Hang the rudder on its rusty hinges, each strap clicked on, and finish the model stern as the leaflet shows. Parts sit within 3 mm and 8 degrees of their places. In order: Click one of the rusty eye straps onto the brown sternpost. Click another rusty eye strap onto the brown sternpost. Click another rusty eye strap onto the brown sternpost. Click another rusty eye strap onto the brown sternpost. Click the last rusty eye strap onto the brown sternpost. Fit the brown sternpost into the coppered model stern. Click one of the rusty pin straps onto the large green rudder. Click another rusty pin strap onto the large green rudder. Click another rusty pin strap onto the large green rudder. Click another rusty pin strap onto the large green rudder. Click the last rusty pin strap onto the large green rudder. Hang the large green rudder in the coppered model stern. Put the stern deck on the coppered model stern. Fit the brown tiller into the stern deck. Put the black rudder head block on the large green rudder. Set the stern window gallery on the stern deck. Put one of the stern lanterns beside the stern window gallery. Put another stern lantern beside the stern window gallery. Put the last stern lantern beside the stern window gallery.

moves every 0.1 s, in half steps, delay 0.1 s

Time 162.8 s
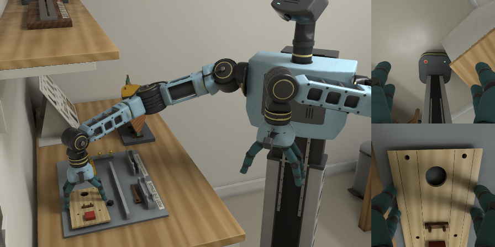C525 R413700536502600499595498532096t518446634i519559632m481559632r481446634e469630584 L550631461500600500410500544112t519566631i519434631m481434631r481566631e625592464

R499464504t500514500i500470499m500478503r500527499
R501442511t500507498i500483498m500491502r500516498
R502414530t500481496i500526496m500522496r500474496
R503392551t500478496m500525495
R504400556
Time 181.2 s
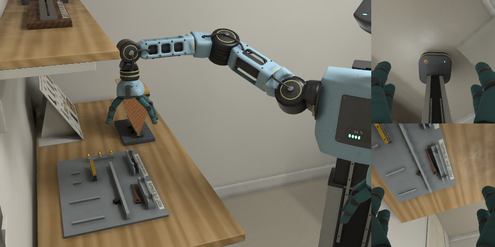C525 R456634548500600491600499497112t518427627i519573627m481573627r481427627e530582573 L595631412500600500410500543112t519566631i519434631m481434631r481566631e670592417

hold
hold
hold
hold
hold
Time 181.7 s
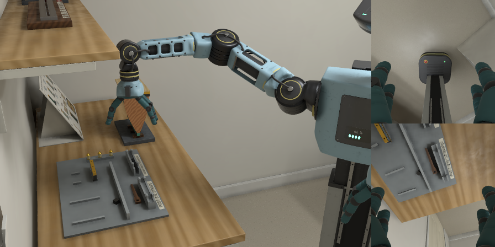C525 R456634548500600491600499497112t518427627i519573627m481573627r481427627e530582572 L594631412500600500410500543112t519566631i519434631m481434631r481566631e670592416

hold
hold
R497506490497510500500t500502501i500498501m500498501r500502501
R492516474493524502500t500504502i500494503m500493503r500506503
R485542458488542503500t500502501i500498501m500498501r500502501
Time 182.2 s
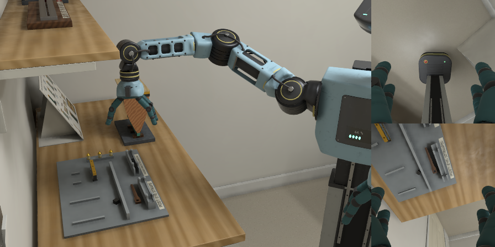C525 R456635547500600491600499496112t518427627i519573627m481573627r481427627e530582572 L595631412500600500410500543112t519566631i519434631m481434631r481566631e670592416

R480570451484556505500t500506502i500491504m500489504r500510504
R479598458482566506500t500499500i500502500m500502500r500499500
R484616472481572508500t500504502i500493503m500493503r500508503
R492626491480574512500t500497499i500504498m500505498r500495498
R497628508479576514500
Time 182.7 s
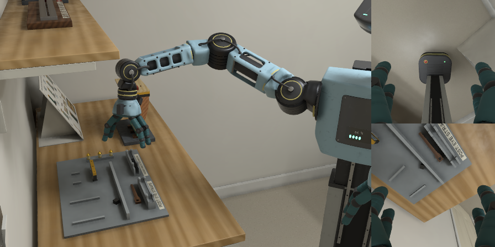C525 R451650538492598483591500458112t518431629i519568630m481568630r481433630e528585572 L595631412500600500410500543112t519566631i519434631m481434631r481566631e670592416

R502626524482576516500
R505624536485576516500i500502499
R508618545486572517500
R508608545489566517500
R508586539491554515500
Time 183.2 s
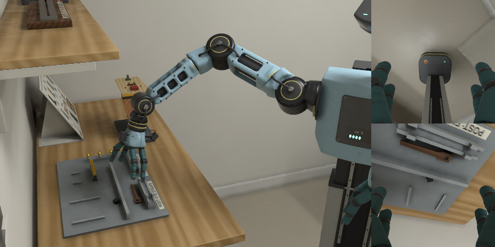C525 R450674541474594480560500420112t518429628i519571628m481571628r481429628e529586573 L595631412500600500410500543112t519566631i519434631m481434631r481566631e670592416

R507560531496540512500
R506534518497522508500
hold
hold
hold
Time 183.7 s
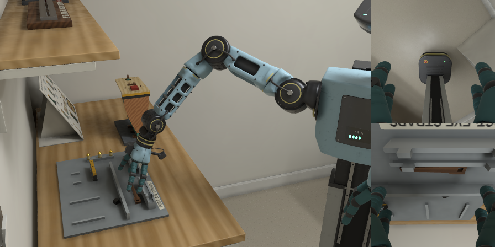C525 R450689548460591486532500405112t518429628i519571628m481571628r481429628e526586569 L595631412500600500410500543112t519566631i519434631m481434631r481566631e670592416

hold
R500514500502502501500
R501530498
R501544498503502500500e482532491
R503546500e482536494
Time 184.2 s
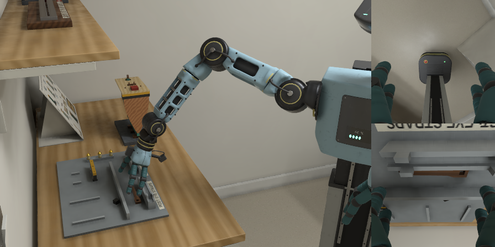C525 R450692547460591487531500405112t518429628i519571628m481571628r481429628e525587568 L595631412500600500410500543112t519566631i519434631m481434631r481566631e670592416

R503544500e485534493
R503538502e488528493
R503526502e491520493
Re494512495
hold
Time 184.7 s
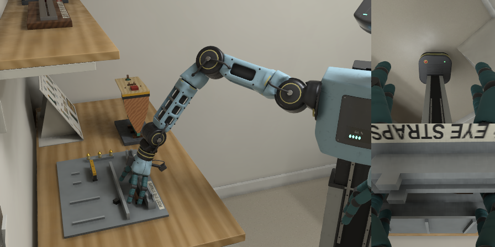C525 R450701548460591488531501405112t518429628i519571628m481571628r481429628e522593567 L595631412500600500410500543112t519566631i519434631m481434631r481566631e670592416

hold
hold
Rt500511503i500490503m500489503r500512503
hold
Rr500510502
Ri500494502m500495502r500504502
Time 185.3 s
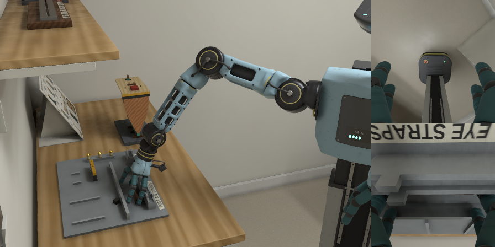C525 R450701548460591488531501405112t518437630i519565630m481563631r481438631e522593567 L595631412500600500410500543112t519566631i519434631m481434631r481566631e670592416

Rt500507503i500488504m500492503r500508503
Rt500511503i500481505m500486504r500513504
R503490500t500512503i500480505m500485503r500515503
R503478500t500513503m500488502r500512502
R503460500i500480504
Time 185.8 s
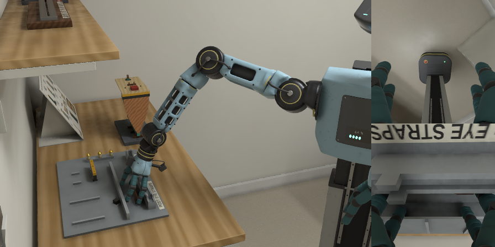C525 R450700547460591488531501405110t518438631i519564631m481548635r481452635e522593567 L595631412500600500410500543112t519566631i519434631m481434631r481566631e670592416

R501442498500498500500
R501424483500484500500
R498412458500462500500
R506406434498440499500
R518406418498424499500
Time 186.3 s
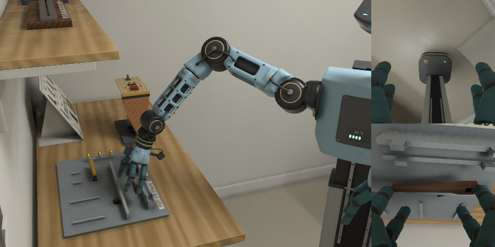C525 R450687543462591484542502409109t518438631i519564631m481544635r481456635e526587570 L595631412500600500410500543112t519566631i519434631m481434631r481566631e670592416

R536408409497418500500
R554414405497414500500
R565418404497414500500
R574424405498414499500
R580428407498414499500e504514511
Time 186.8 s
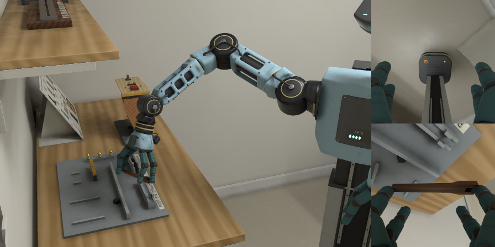C525 R458669524477591465585501448109t518438631i519564631m481544635r481456635e532586577 L595631412500600500410500543112t519566631i519434631m481434631r481566631e670592416

R584432408498414499500e498518506
R587434411498414499500e490522500
R592436412498414499500
R594438411498414499500
R596440413500414500500
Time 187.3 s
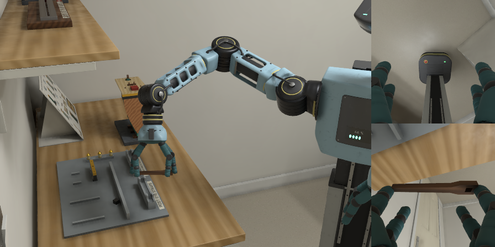C525 R476655505502591458600501506109t518438631i519564631m481544635r481456635e532589578 L595631412500600500410500543112t519566631i519434631m481434631r481566631e670592416

R599442412500414500500
R600442413498414499500
R602444415500414497500
R604446416500414497500
R606448415500414497500
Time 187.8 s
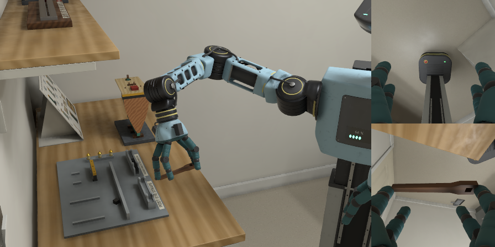C525 R496643487525591468578501563109t518438631i519564631m481544635r481456635e524594571 L595631412500600500410500543112t519566631i519434631m481434631r481566631e670592416

R608450417498414499500
R608454420498416499500
R607458424498420499500e456584362
R596466435498430499500e471564368
R578474449498446499500
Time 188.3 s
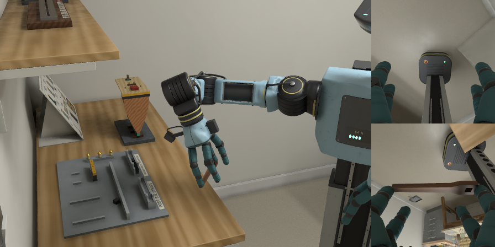C525 R518634470540591488529501596109t518438631i519564631m481544635r481456635e512610550 L595631412500600500410500543112t519566631i519434631m481434631r481566631e670592416

R553484468500464500500
R529490485
R514496495
hold
hold
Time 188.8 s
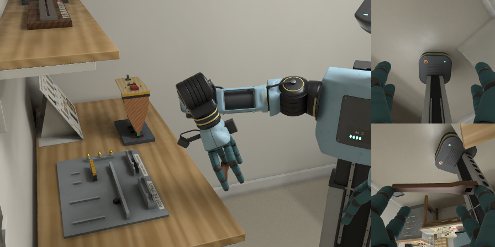C525 R526631465541591496508500600109t518438631i519564631m481544635r481456635e510615535 L595631412500600500410500543112t519566631i519434631m481434631r481566631e670592416

hold
R504498501
B498498500
B496495500
B492491500
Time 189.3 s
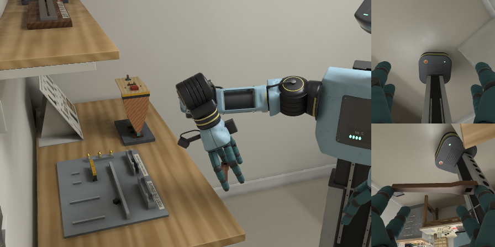C525 R526631465542591496508500600109t518438631i519564631m481544635r481456635e510615536 L595631412500600500410500543112t519566631i519434631m481434631r481566631e670592416

B489487500
B485484500
B483480500
B479476500
B476473500
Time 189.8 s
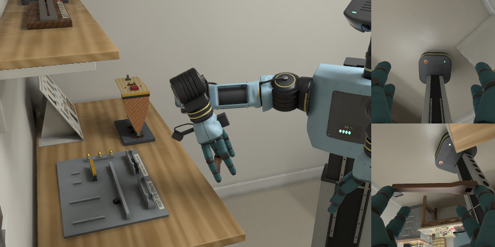C525 R522631475542591496508501600109t518438631i519564631m481544635r481456635e506615545 L590631422500600500410500543112t519566631i519434631m481434631r481566631e666592425

B474470500
B471467500
B468464500
B466461500
B464458500
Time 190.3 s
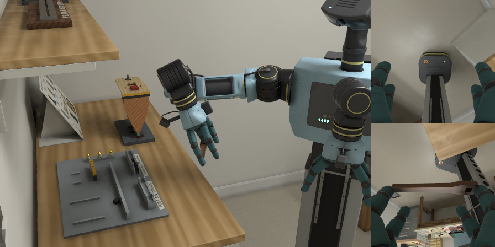C525 R513631497542591496508500600109t518438631i519564631m481544635r481456635e498615565 L581631444500600500410500543112t519566631i519434631m481434631r481566631e657592445

B461455500
B459453500
B457451501
B455449501
B454448500
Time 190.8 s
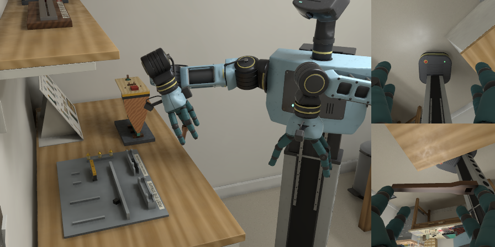C525 R500631526542591496508501600109t518438631i519564631m481544635r481456635e485615594 L568631474500600500410500543112t519566631i519434631m481434631r481566631e645592474

B453446500
B451445500
B450444500
B450443500
R503498502500498500500 B450442500
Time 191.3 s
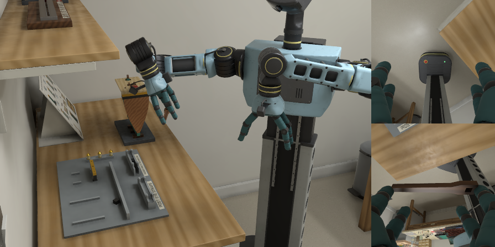C525 R484631562542591496508501600109t518438631i519564631m481544635r481456635e470615629 L553631509500600500410500543112t519566631i519434631m481434631r481566631e630592510

B449442500
L503500500 B449442500
R504498501 B450442500
B450443500
B450444500
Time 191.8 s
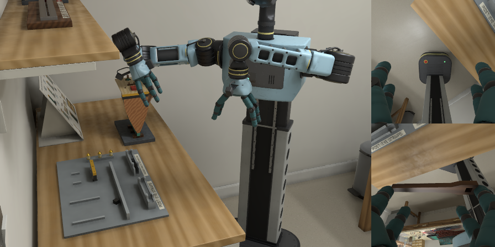C525 R468631600542591497507500600109t518438631i519564631m481544635r481456635e454615666 L537631547500600500410500543112t519566631i519434631m481434631r481566631e613592547

B451445501
B453446501
B454447500
B455448500
B456450500
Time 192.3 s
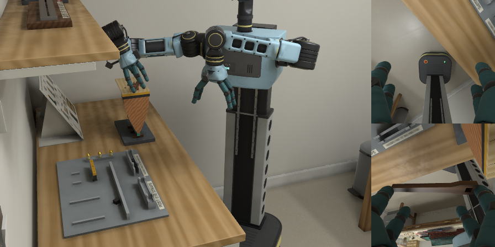C525 R453631635542591497507500600109t518438631i519564631m481544635r481456635e438615702 L522631582500600500410500543112t519566631i519434631m481434631r481566631e598592583

B458453500
B460455500
B463457500
B465460500
B468463500
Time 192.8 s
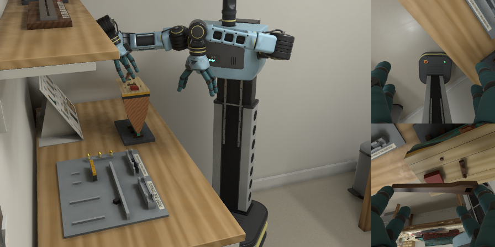C525 R441631662542591497507501600109t518438631i519564631m481544635r481456635e425615732 L510631610500600500410500543112t519566631i519434631m481434631r481566631e585592613

B470466500
B473469500
B476473500
B479476500
B481479500
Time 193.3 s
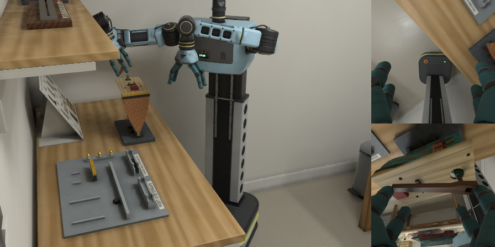C525 R431631685542591497507501600109t518438631i519564631m481544635r481456635e416615753 L500631633500600500410500543112t519566631i519434631m481434631r481566631e576592635

B485482500
B488486500
B491490500
B494494500
hold
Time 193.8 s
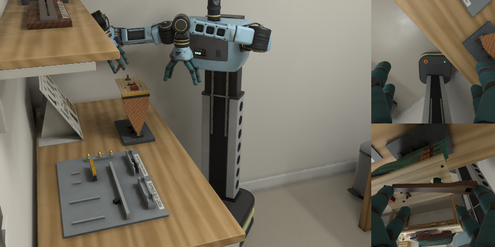C525 R427631695542591497507501600109t518438631i519564631m481544635r481456635e411615764 L496631642500600500410500543112t519566631i519434631m481434631r481566631e571592645

hold
hold
hold
hold
hold
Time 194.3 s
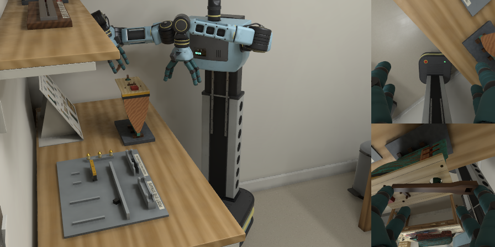C525 R427631695542591497507500600109t518438631i519564631m481544635r481456635e411615765 L496631642500600500410500543112t519566631i519434631m481434631r481566631e571592646

hold
hold
hold
R502498491500492500500
R505496484500484500500
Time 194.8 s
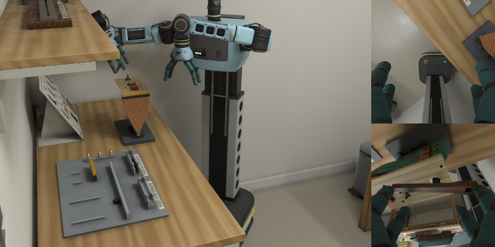C525 R427631695542591497507500600109t518438631i519564631m481544635r481456635e411615765 L496631642500600500410500543112t519566631i519434631m481434631r481566631e571592646

R522494474500472500500e501496447
R542496469502462501500e501484443
R561502471502456501500e503484444
R567508479500456500500e504490452
R560510488500464500500e504496465
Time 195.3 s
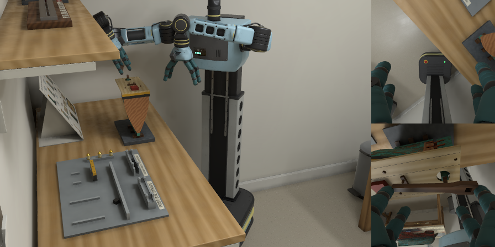C525 R433631689541591507483499599109t518438631i519564631m481544635r481456635e411614756 L496631642500600500410500543112t519566631i519434631m481434631r481566631e571591646

R544510496498474499500e503494477
R526508500
hold
R507500501500498500500
hold
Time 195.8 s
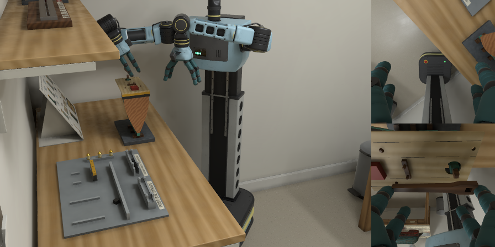C525 R440633688540591513469500595109t518438631i519564631m481544635r481456635e411613751 L496631642500600500410500543112t519566631i519434631m481434631r481566631e571592646

hold
hold
R504504495
R506510489497500500500
R507514488e501494493
R507516488e501494496
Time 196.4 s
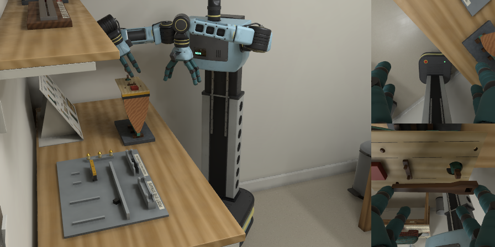C525 R440634687540591513469500595109t518438631i519564631m481544635r481456635e412613750 L496631642500600500410500543112t519566631i519434631m481434631r481566631e571592646

R505512494e500494500
R504510498
R503508502
hold
hold
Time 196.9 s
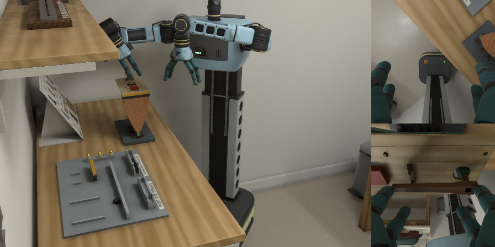C525 R441637686540591513469501595109t518438631i519564631m481544635r481456635e412613751 L496631642500600500410500543112t519566631i519434631m481434631r481566631e571591646

hold
R504504501
R504512501
R504518501
R502520501
R502520501
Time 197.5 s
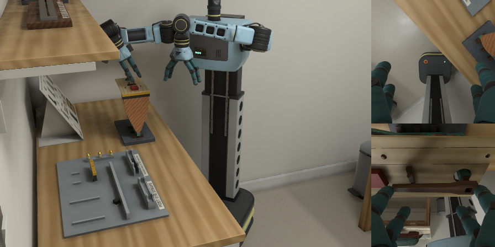C525 R441639686540591512469501595109t518438631i519564631m481544635r481456635e411613751 L496631642500600500410500543112t519566631i519434631m481434631r481566631e571591646

R503518502
hold
hold
hold
hold
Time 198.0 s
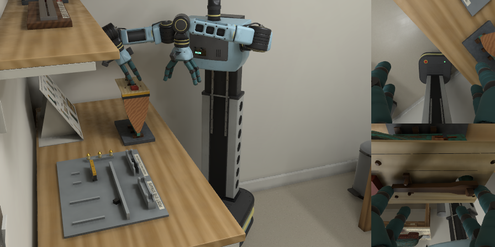C525 R441642686540591512469501595109t518438631i519564631m481544635r481456635e411614752 L496631642500600500410500543112t519566631i519434631m481434631r481566631e571591646

R503500500
Rt500509502i500485504
Rt500503501i500495502
Rt500499500i500501500m500501500r500499500
Rt500497500i500503500m500504501r500496501
Rt500495499i500504499m500506501r500494501
R503498502t500491497i500508497m500518497r500482497
Rt500494498i500505498m500520495r500480495
Ri500502499m500518494r500481494
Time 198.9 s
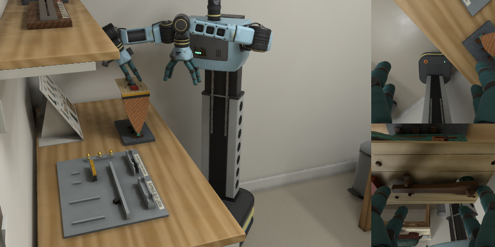C525 R441642686540591512469501595112t518433630i519569630m481550636r481450636e411614752 L496631642500600500410500543112t519566631i519434631m481434631r481566631e571591646

Rt500498499m500512495r500488495
Rm500507497r500493497
Rt500498499m500504498r500496498
hold
Rt501497498m500502499
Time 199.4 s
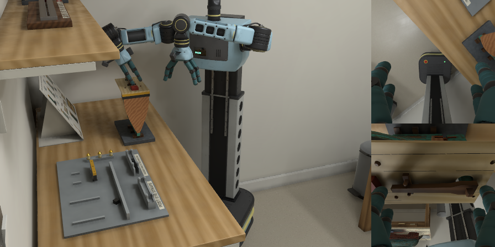C525 R441642686540591512469501595112t518431629i519571629m481570629r481430629e411614752 L496631642500600500410500543112t519566631i519434631m481434631r481566631e571591646

Rr500499499
Rt501497498
Rt500496498
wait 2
R503484500
R503470500
R497458498499508502500t500496498
R490458497499516502500t500501501
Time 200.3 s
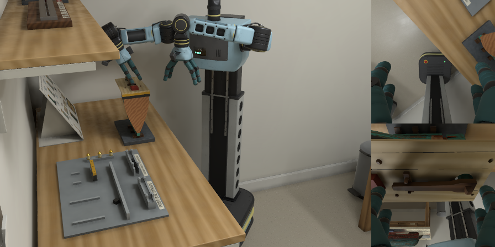C525 R441640686540591512469501595112t519427627i519571629m481571629r481429628e412614751 L496631642500600500410500543112t519566631i519434631m481434631r481566631e571591646

R477464497499528504500
R468472495499538504500
R462480493499544507500t500502501
R459484491499546507500
R458490492501546508500t500501500
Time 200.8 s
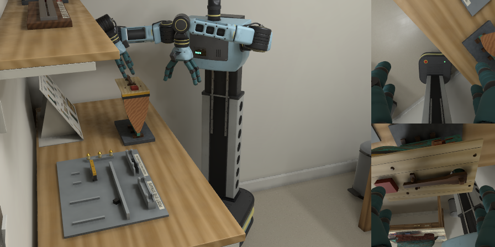C525 R435633684539592504488501599112t519428628i519571629m481571629r481429628e411611753 L496631642500600500410500543112t519566631i519434631m481434631r481566631e571591646

R458492492499546507500
R459496494501544508500
R461500495499540507500
R470502497501532506500
R478502498502524504500
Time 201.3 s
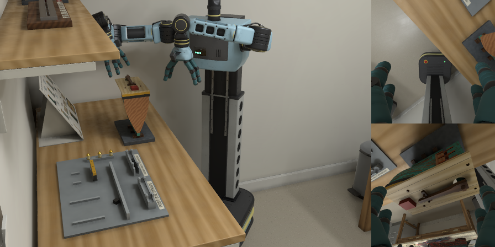C525 R426632682534594492521500598112t519429628i519571629m481571629r481429628e411610757 L496631642500600500410500543112t519566631i519434631m481434631r481566631e571591646

R490500500500514503500
hold
hold
hold
hold
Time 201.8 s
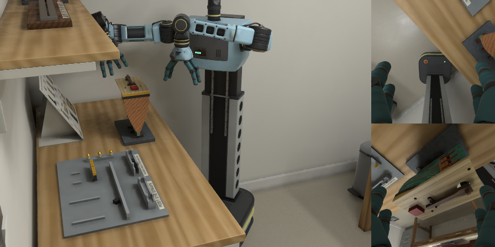C525 R423633682531594489531501595112t519429628i519571629m481571629r481429628e411610759 L496631642500600500410500543112t519566631i519434631m481434631r481566631e571591646

hold
R503498500 B501501500
B505504500
B510509500
B516514500
B521519500
B526523500
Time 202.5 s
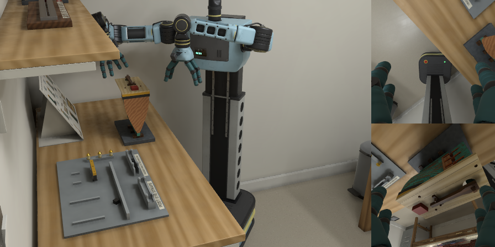C525 R424633678531594489531501595112t519429628i519571629m481571629r481429628e412610753 L497631638500600500410500543112t519566631i519434631m481434631r481566631e572591641

B530527500
B535531500
B539535500
B543538500
B546541501
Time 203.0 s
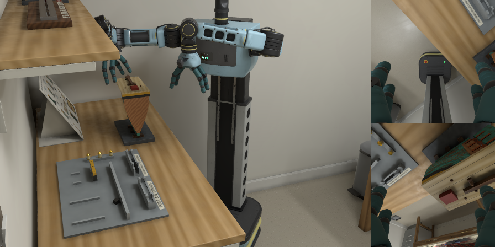C525 R430633656531594489531501595112t519429628i519571629m481571629r481429628e418610732 L503631616500600500410500543112t519566631i519434631m481434631r481566631e579591620

B549544501
B552546500
B554547500
B554549500
B555549500
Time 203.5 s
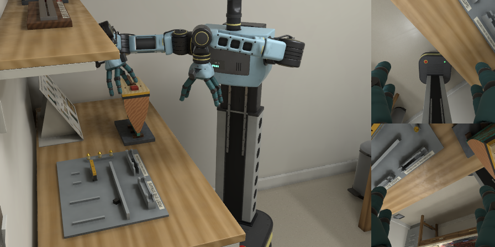C525 R440633621531594489531501595112t519429628i519571629m481571629r481429628e428610698 L514631582500600500410500543112t519566631i519434631m481434631r481566631e589591586

B556549500
B555549501
R502500501 B554549501
B553547500
B551545500
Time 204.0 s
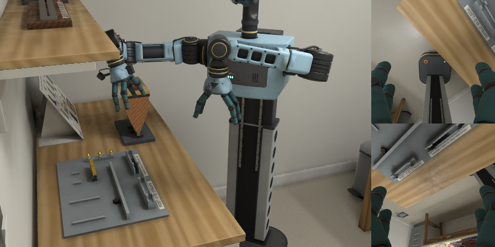C525 R452633583531594489531501595112t519429628i519571629m481571629r481429628e439610660 L525631544500600500410500543112t519566631i519434631m481434631r481566631e600591548

B548543500
B545541500
B542537500
B538534500
B534530500
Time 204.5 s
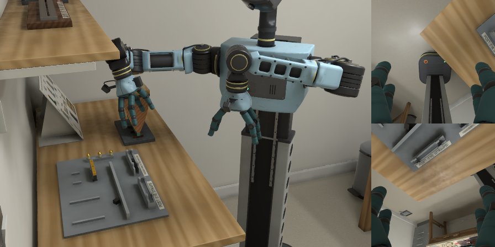C525 R461633551531594489531501595112t519429628i519571629m481571629r481429628e449610628 L535631511500600500410500543112t519566631i519434631m481434631r481566631e610591516

B530526500
B525522501
B520518501
B514513500
B509508500
